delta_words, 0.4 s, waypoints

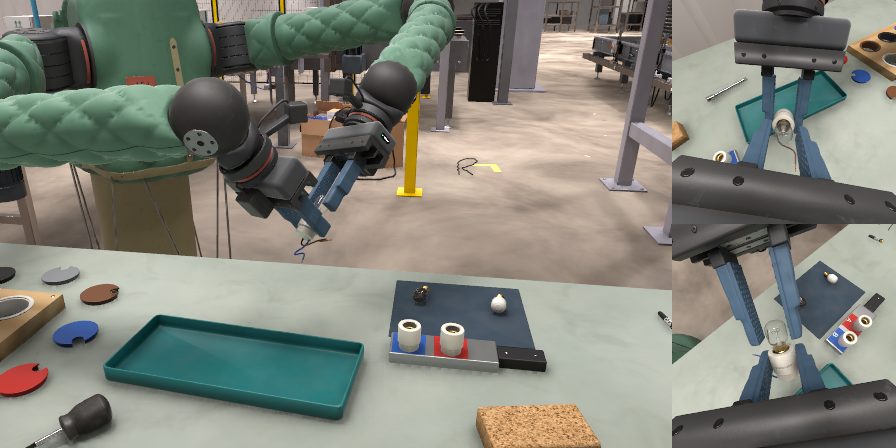R -36 280 688, 50 77 38, 71 -13 -69, 29. L -19 255 712, -47 62 -63, -64 25 73, 31. Camera 1292, 0 38 93, 100 1 0

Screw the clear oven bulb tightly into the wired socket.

R right 0 tipaway 0 close 28 L right 1 away 1 ccw 1 tipleft 1 close 19
